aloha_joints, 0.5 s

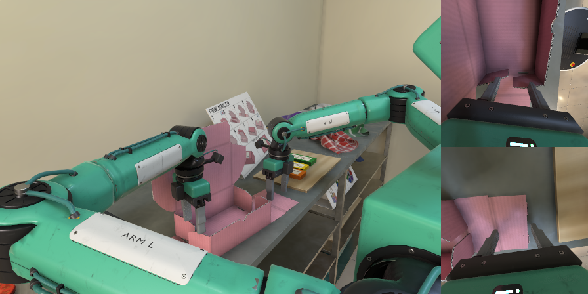R joints 105 46 -110 102 -80 77 -134, 588 -239 28, 0 5 -100, 12 -99 -5, 71. L joints 100 32 -95 101 100 -90 -29, 566 106 81, -3 0 -100, -99 14 3, 62. Torso joints 494. Base. Camera 19 463 501, 73 -60 -33, -65 -76 -4
[1.749, 0.555, -1.653, 1.760, 1.742, -1.565, -0.510, 0.56, 1.841, 0.811, -1.924, 1.782, -1.388, 1.345, -2.341, 0.65, 0.494, 0.000, 0.000, 0.000]

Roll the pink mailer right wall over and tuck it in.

[1.731, 0.562, -1.665, 1.778, 1.720, -1.538, -0.494, 0.58, 1.815, 0.793, -1.929, 1.782, -1.413, 1.318, -2.321, 0.65, 0.494, 0.000, 0.000, 0.000]
